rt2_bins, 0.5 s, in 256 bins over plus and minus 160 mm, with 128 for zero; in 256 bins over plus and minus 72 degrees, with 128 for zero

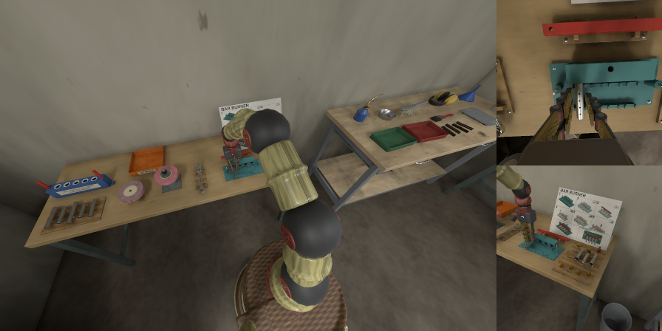R 647 20 47, -1 0 -100, -9 -100 0, 25. Camera 51 164 841, 58 -23 -78, -36 -93 0

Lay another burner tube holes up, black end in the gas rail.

0 131 80 153 128 128 64 201
